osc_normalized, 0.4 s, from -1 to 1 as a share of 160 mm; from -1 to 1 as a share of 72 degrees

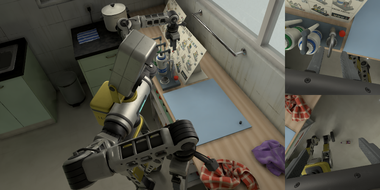R 368 -269 479, 0 0 -100, 0 -100 0, 110. L 88 585 307, 0 0 -100, 63 -78 0, 36. Base. Camera 431 -552 1158, -33 59 -74, 92 36 -12

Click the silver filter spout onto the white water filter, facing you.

[0.000, 0.000, 0.000, 0.000, 0.000, 0.000, -1.00, -0.001, 0.003, 0.030, 0.000, 0.000, 0.000, 0.34, 0.000, 0.000, 0.000]
